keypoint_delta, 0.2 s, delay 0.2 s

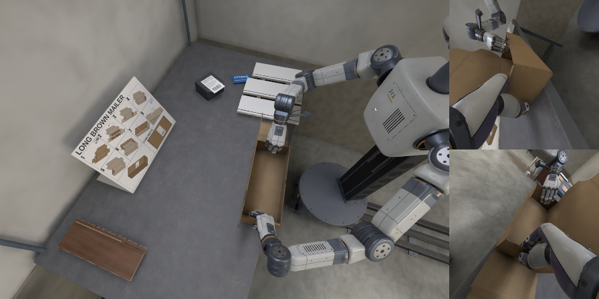R 235 928 546, 0 100 0, -24 0 -97, 0, tips 15 38 123, 22 49 125, 4 52 125, -13 47 122, -28 49 110. L 117 956 213, -47 84 26, -32 12 -94, 7, tips 14 -41 124, 21 -64 125, 4 -63 125, -12 -62 121, -28 -63 109. Base. Camera 982, 0 86 50, 100 0 0

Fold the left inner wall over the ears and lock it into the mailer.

R533501483501500500497500501t505528486i497480490m501492495r500500500l500500500 L496500491508499519507500503t499494498i500501500m500500500r500501500l500501500 B500500500
